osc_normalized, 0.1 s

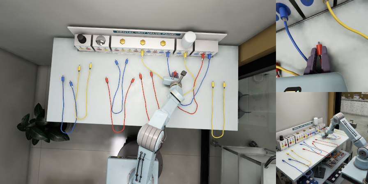R 719 -183 20, 76 -11 -64, -15 -99 -1, 13. Base. Camera 494 35 1264, 9 1 -100, 5 -100 0

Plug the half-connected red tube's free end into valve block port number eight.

[0.043, 0.007, 0.053, 0.000, 0.001, 0.013, 1.00, 0.000, 0.000, 0.000]
